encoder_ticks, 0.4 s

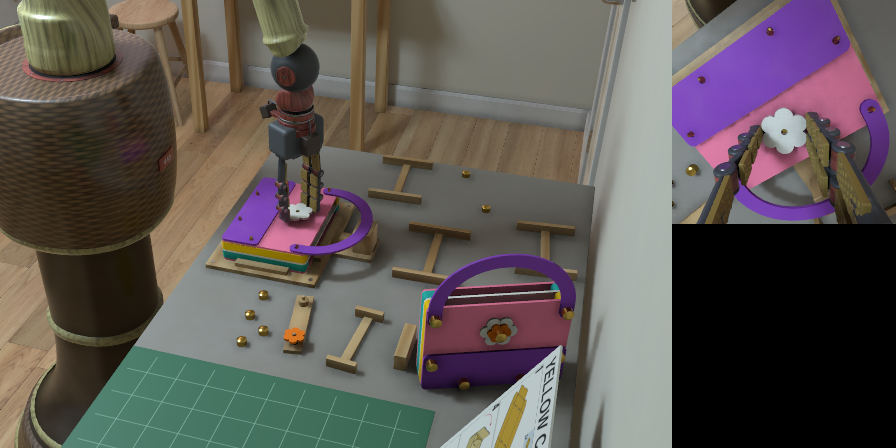R joints 5 19 48 96 0 17 25, 484 -36 81, -1 0 -100, 50 86 0, 50. Torso joints 357. Base. Camera 926 -1307 973, -23 79 -57, 96 28 0
2102,2270,2595,3142,2051,2236,2335,50,357,0,0,2048

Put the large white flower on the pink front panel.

2105,2281,2598,3133,2069,2232,2320,46,357,0,0,2048
